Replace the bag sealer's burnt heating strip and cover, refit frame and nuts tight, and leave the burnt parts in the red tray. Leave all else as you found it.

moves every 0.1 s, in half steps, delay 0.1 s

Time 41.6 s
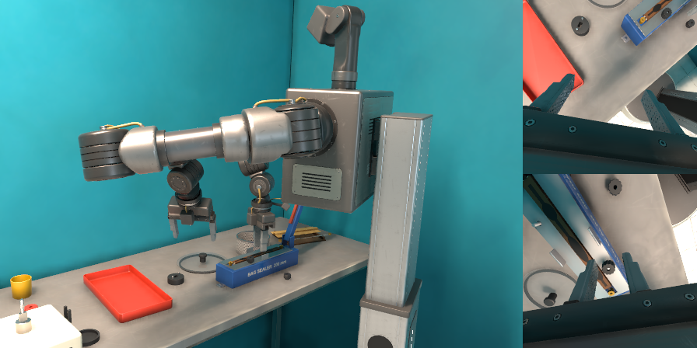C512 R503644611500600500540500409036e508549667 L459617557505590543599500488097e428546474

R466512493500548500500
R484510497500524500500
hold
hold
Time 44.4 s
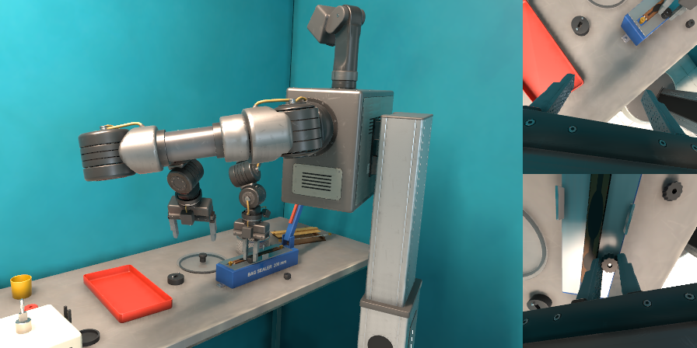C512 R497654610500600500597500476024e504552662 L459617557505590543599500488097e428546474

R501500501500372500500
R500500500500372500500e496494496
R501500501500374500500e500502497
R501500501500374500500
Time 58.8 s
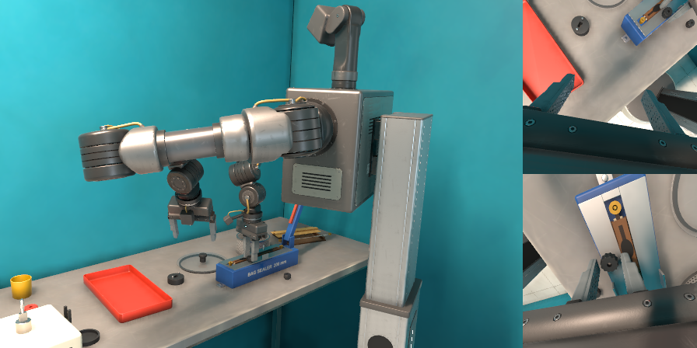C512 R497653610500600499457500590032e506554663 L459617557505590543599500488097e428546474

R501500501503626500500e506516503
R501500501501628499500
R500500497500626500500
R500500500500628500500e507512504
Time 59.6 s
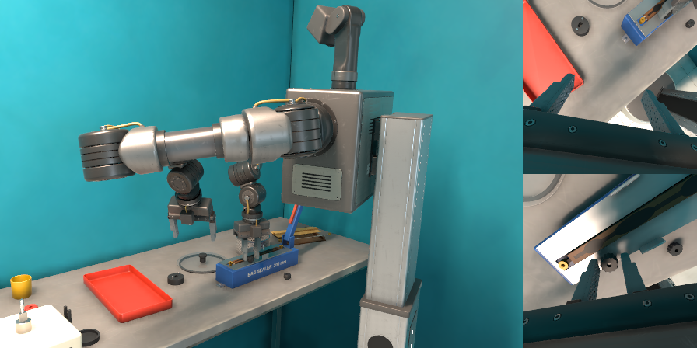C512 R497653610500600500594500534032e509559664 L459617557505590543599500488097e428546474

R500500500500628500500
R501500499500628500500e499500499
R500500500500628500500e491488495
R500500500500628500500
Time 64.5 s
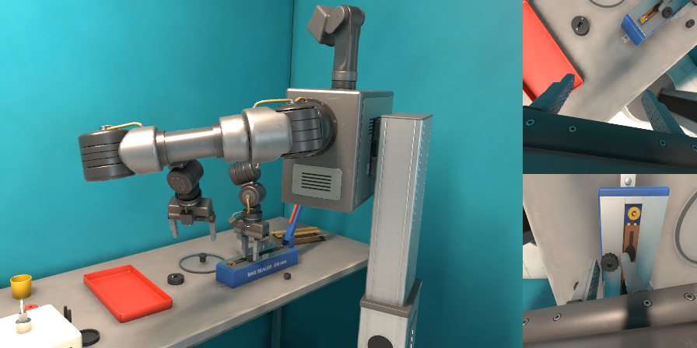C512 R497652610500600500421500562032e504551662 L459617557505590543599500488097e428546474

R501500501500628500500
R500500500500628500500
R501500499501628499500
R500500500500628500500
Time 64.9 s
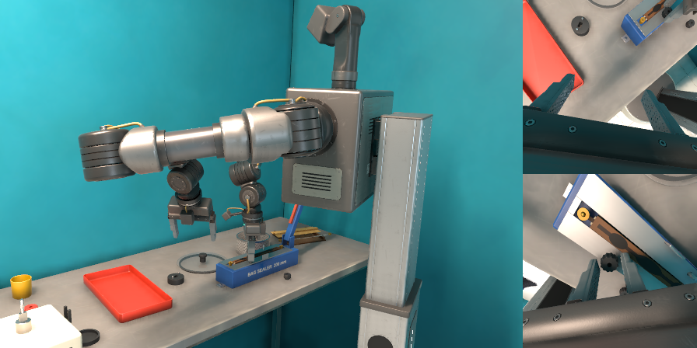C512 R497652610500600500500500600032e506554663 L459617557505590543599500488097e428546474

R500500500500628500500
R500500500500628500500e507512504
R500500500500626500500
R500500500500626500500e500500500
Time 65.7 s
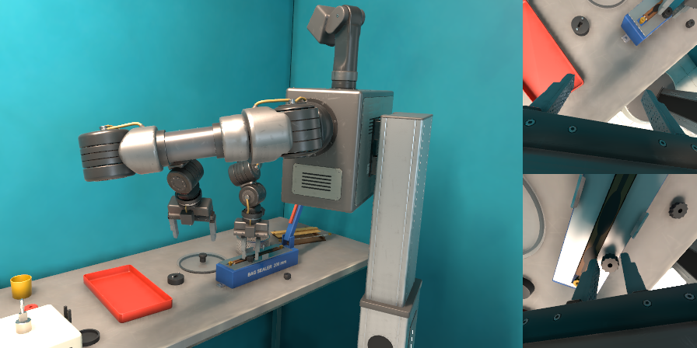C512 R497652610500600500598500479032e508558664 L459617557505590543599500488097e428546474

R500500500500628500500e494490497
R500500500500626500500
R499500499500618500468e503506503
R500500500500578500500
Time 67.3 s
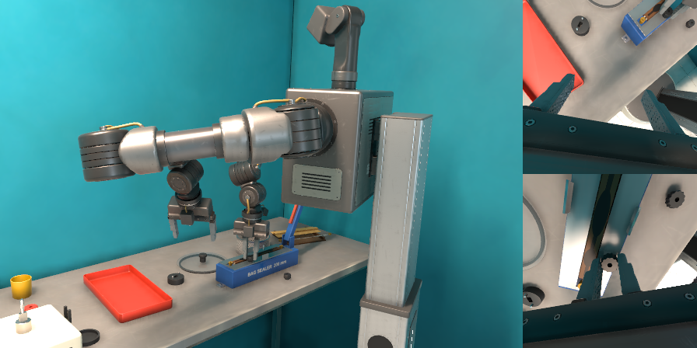C512 R497652610500600500600500499023e506554663 L459617557505590543599500488097e428546474

R501498501501374499500e488480492
R501498501500372500500
R501498501500372500500
R501498501501374499500e485478490
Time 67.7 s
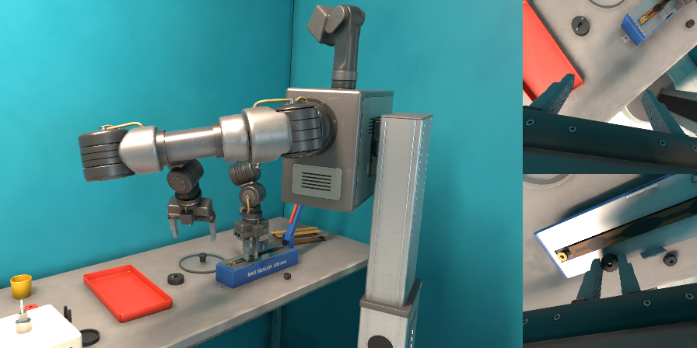C512 R497652610500600500572500570023e505551662 L459617557505590543599500488097e428546474

R501498501501374499500
R501498501500372500500
R500498500500372500500
R500498500501374501500e497496497
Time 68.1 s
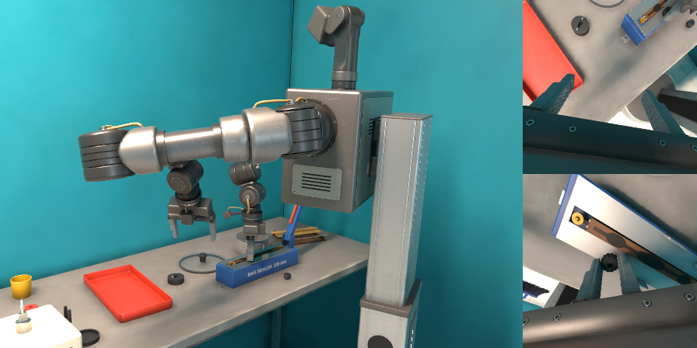C512 R497652610500600499491501600023e503548661 L459617557505590543599500488097e428546474

R500498500501372501500
R500498500500372500500e499496499
R500498500500372500500e503504503
R500498500501372501500
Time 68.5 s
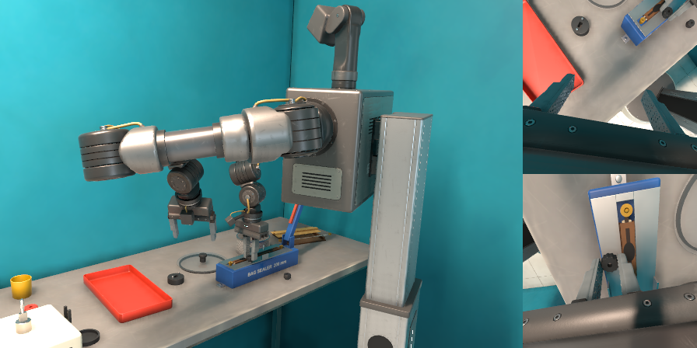C512 R497652610500600500417500556023e502547660 L459617557505590543599500488097e428546474

R500498500501372501500
R500498500500372500500e501502501
R500498500500372500500
R501500501500380500500
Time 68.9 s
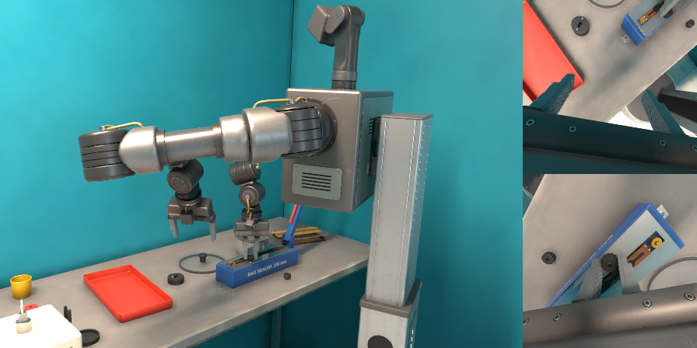C512 R497652610500600500405500470023e502547660 L459617557505590543599500488097e428546474

R500496500500422500500
R500494500500468500500
R500494500500494500500
hold
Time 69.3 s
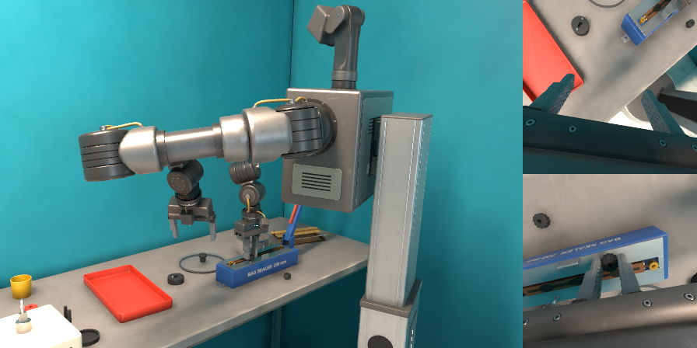C512 R497651610500600500428500431023e501546660 L459617557505590543599500488097e428546474

hold
hold
R500482500500502500500
R497466497500506500500
R484460488500518500500
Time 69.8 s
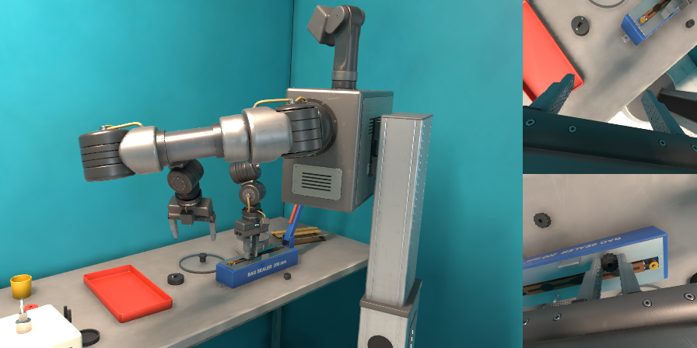C512 R497650610500600500428500431023e501545660 L459617557505590543599500488097e428546474

R466468475500536500500
R441482461500562500500
R423496448500582500500
R416510444500594500500
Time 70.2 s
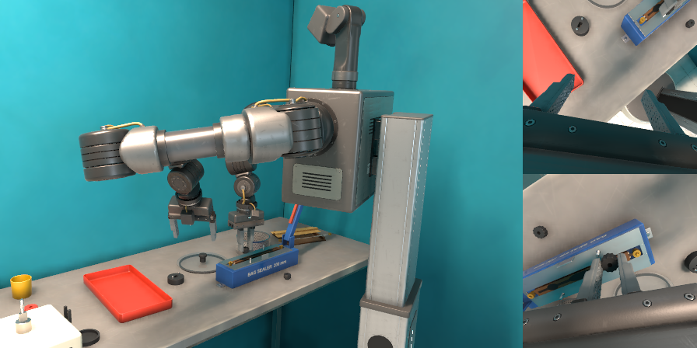C512 R491644606500600500413500451023e498540656 L459617557505590543599500488097e428546474

R419520444501598501500
R428532449501598501500
R436544454500594503500
R450560466499586501500
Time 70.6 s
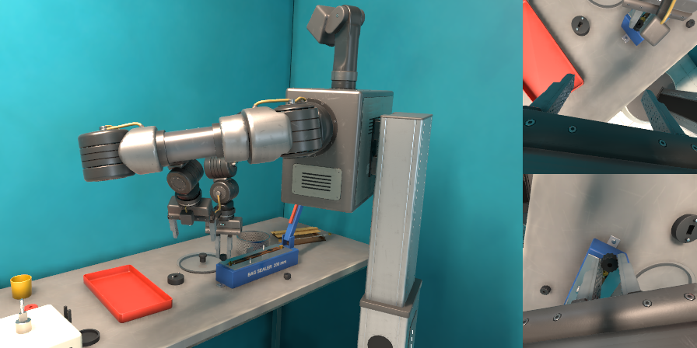C512 R474647595500600501401500516023e492547643 L459617557505590543599500488097e428546474

R463572475499578501500
R478572486501564501500
R490564494501548501500
R497550497500528503500
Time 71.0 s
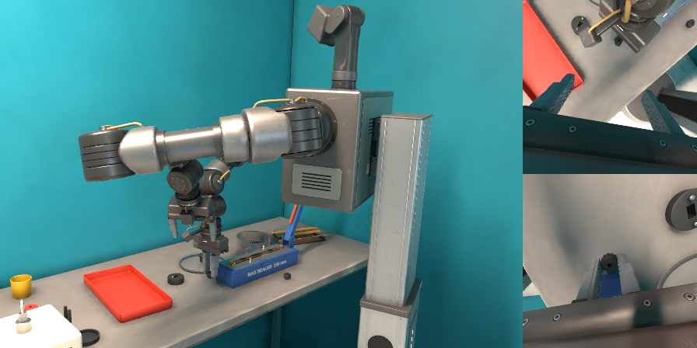C512 R466661589501600500425500566023e492560634 L459617557505590543599500488097e428546474

R500536500
R500522500
R500512500500500500513
hold
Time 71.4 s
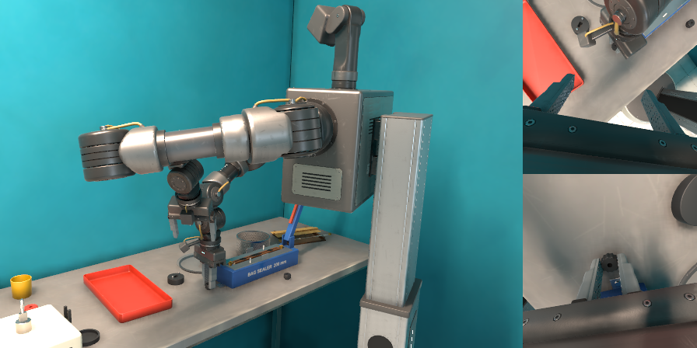C512 R466669589500600500433500575023e493567632 L459617557505590543599500488097e428546474

R501502501
hold
hold
hold
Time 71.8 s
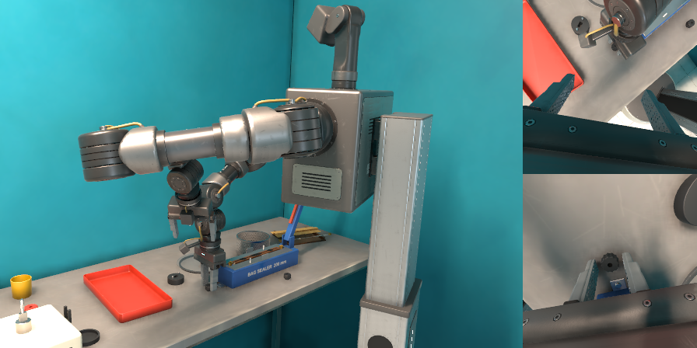C512 R466669589500600500434500575036e494567632 L459617557505590543599500488097e428546474

R500482500
R500460500500500500484
R500436503497504503500
R502420507496508504500
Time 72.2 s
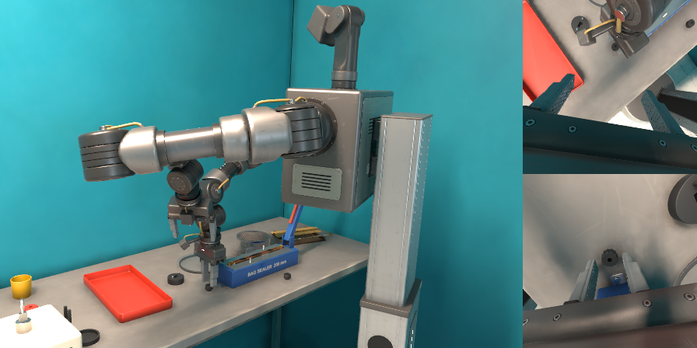C512 R466664588500600500434500575036e493565633 L459617557505590543599500488097e428546474

R505412515495510506500
R508412524493512507500
R513418536492512509500e518446570
R517428547493512507500 L502502504
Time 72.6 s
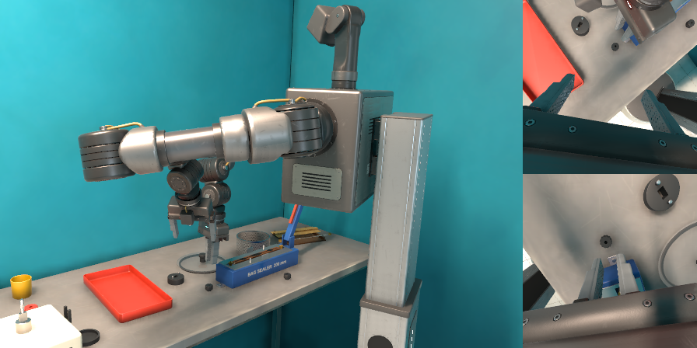C512 R467647592494600496440499580020e494555643 L459617557505590543599500488097e428546474

R522440560492514509500 L514508523500504500500
R527452572492516509500 L529516545501510499500
R535466587492516512500 L545526572503516500500
R537476600491518513500 L558534592503520500500
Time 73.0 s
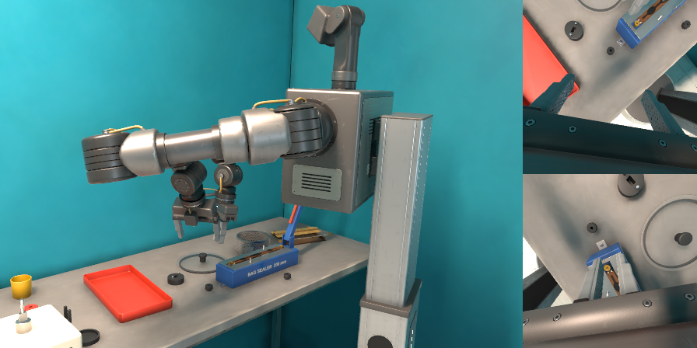C512 R472635605487599492448500585020e502547660 L463619563508590544599500483097e428548479

R542488610491520516500 L567538602503526500500e511536617
R544496616491522516500 L567538605503528500500
R546498619494522516500 L567538602503530500500
R545498618494520516500e651502581 L568538601504532498500
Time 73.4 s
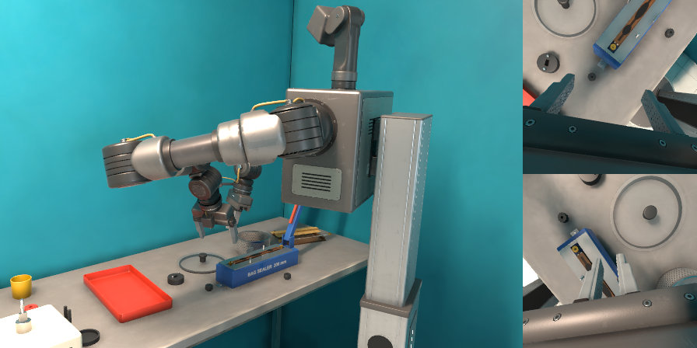C512 R480633627474596489461500592020e524546682 L475627584515589543594500466097e430556501

R545498618494520516500e655498566 L568538601504532498500
R544498619494520516500e657496552 L567538602504532498500
R543500614495518514500e647494537 L565540601501530499500
R540498608496514513500e627488522 L565540601503528497500
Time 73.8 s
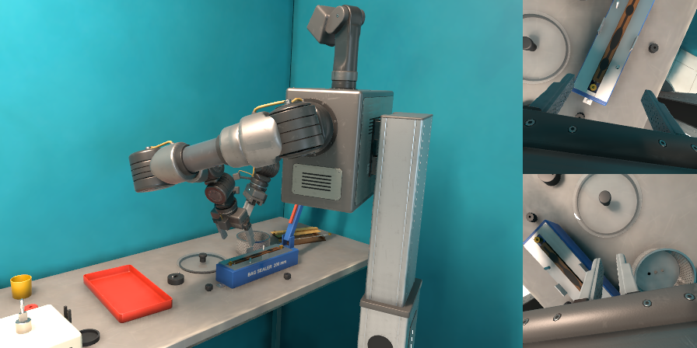C512 R490632654461592490476500597020e562546698 L491636607527588539582500443097e441564528

R532498585499510510500 L562540596504526498500
R523498558499508507500 L556540587504522498500
R510500528 L539536564503516500500
R502500510 L524528540500508500500
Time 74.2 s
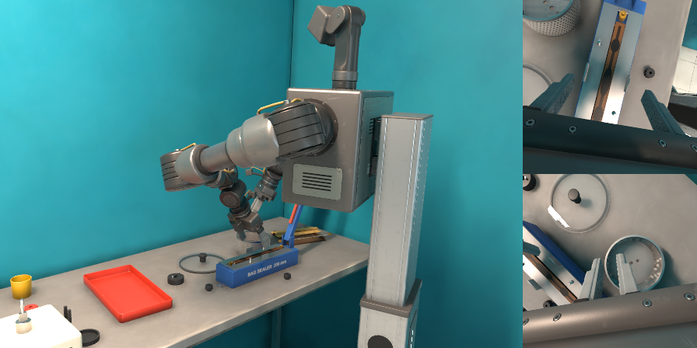C512 R495632667456589491481500598020e576544699 L502644624534587536573499432097e452567543

L511516518500504500500
hold
L499500499
hold
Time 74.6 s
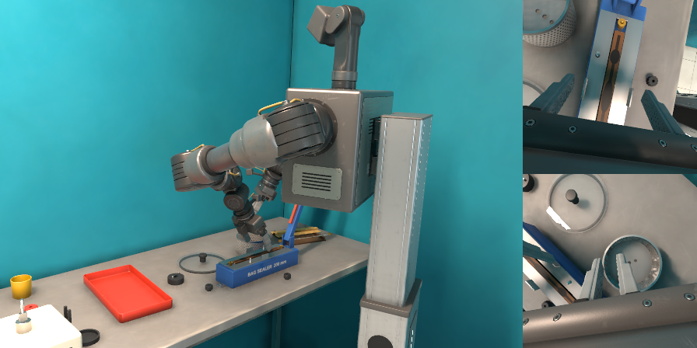C512 R495632668456589491481500598020e577544699 L504647627535587535571499430097e457568549

hold
L500510500
L501520499
L503526497
L501526499
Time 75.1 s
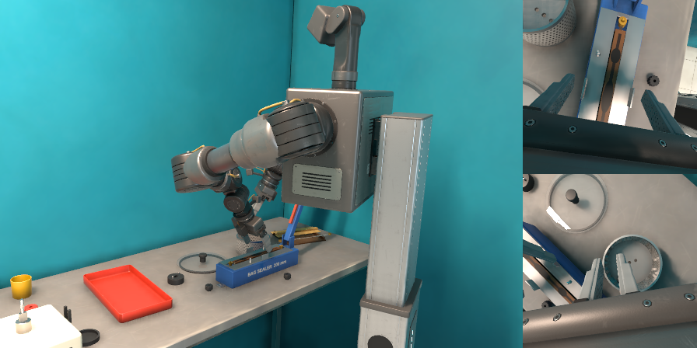C512 R495632668456589491481500598020e577544699 L504648627535587535571500430097e458569548

L499526499
L500522500
L500514500
L501508499501500501460
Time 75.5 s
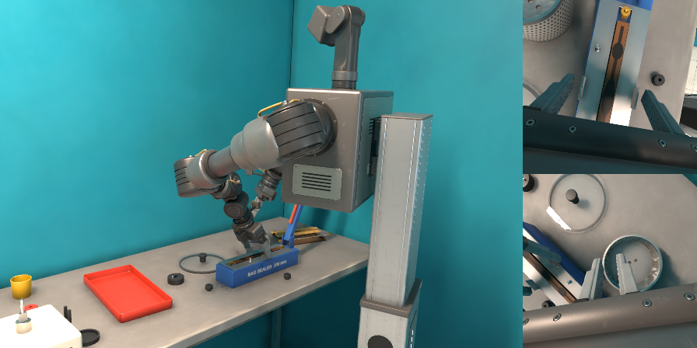C512 R495632668456589491481500598020e577544699 L504654627535587535571500430097e460572548

L500502500501500501460
L500500500500500500460
L500498500
hold
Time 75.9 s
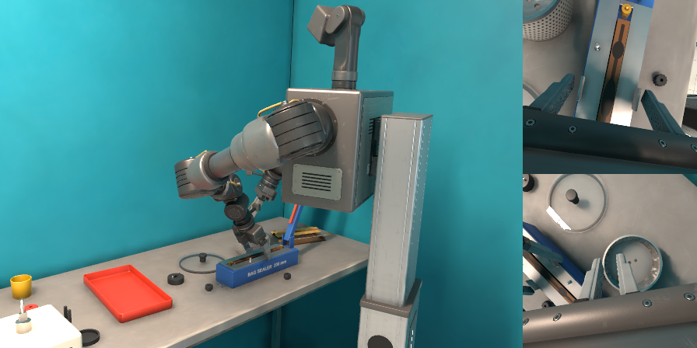C512 R495632668456589491481500598020e577544699 L504655627535587535571500430097e460572548

hold
L500500500500500500460
L500500500500500500460
L500500500500500500490
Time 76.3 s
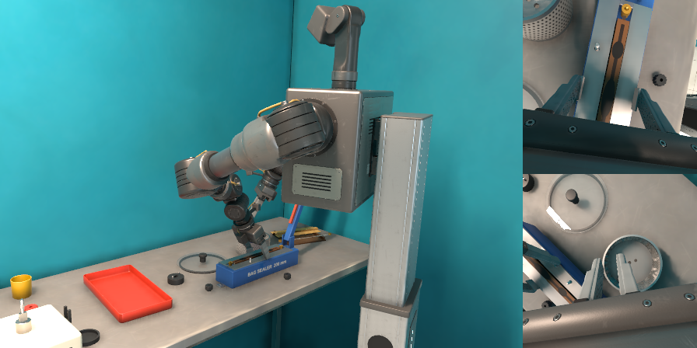C512 R495632668456589491481500598020e577544699 L504655627535587535571500430080e460572548

L500500500500500500490
L500500500500500500490
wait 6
L500486500
L500472500
L500460500
L500460494
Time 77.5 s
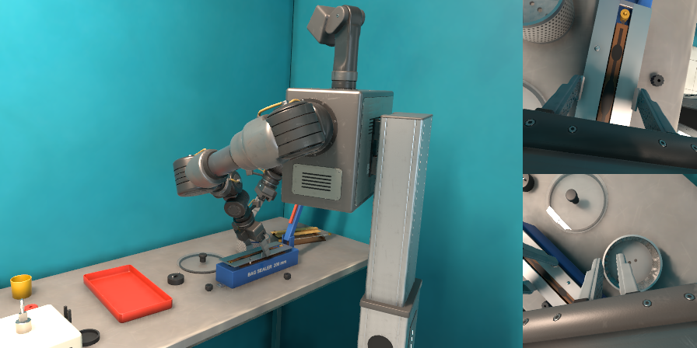C512 R495632668456589491481500598020e577544699 L504651627535587535571500430079e459571548

L493462478
L486470453
L476480422
L469492397
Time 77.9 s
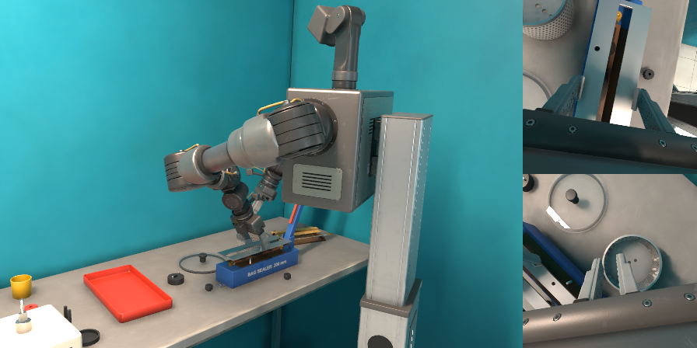C512 R495632668456589491481500598020e577544699 L502644621534587535571500430079e454567545

L465502380
L466510376
L466520379
L468528386
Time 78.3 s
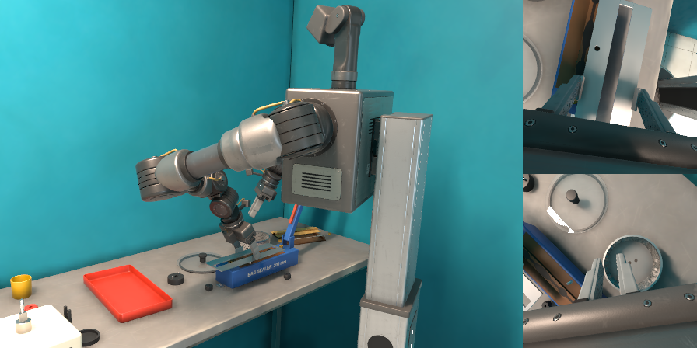C512 R495632668456589491481500598020e577544699 L495645597535587535571500430079e441569525

L470536401
L477546418
L481556437
L486564453
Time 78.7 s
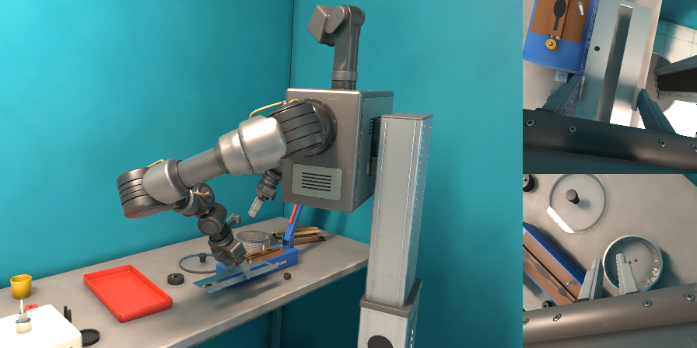C512 R495632668456589491481500598020e577544699 L489653578535587535571500430079e437573504

L491564471
L495562485
L498548493
L500534497
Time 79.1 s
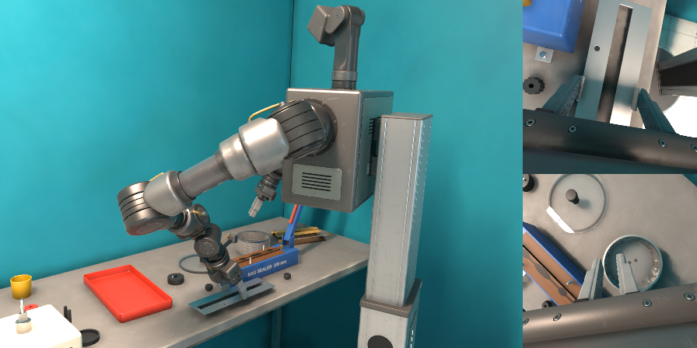C512 R495632668456589491481500598020e577544699 L488666573535587535571500430079e439579497

L500520500
L501512501500500500512
hold
hold
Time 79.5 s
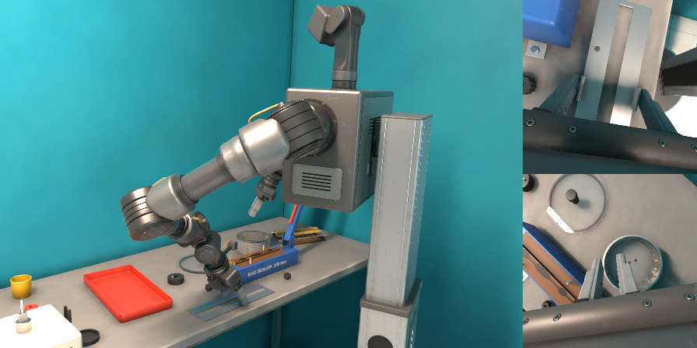C512 R495632668456589491481500598020e577544699 L488670573535587535571500430090e441582497

hold
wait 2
L500474500
L500446500500500500460
L502428510501500501460
